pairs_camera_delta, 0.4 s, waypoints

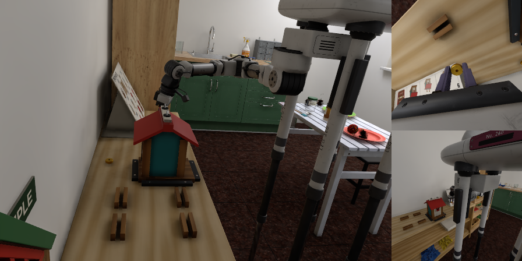R -158 -52 1279, -33 86 39, -13 37 -92, 27. Base. Camera 528, 11 -93 -35

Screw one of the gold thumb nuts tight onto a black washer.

position x=+25 y=-69 z=-125 rotation rx=+4.4 ry=-15.1 rz=+1.0 grip=-26 | base forward=+0 left=+0 turn_left=+0.0
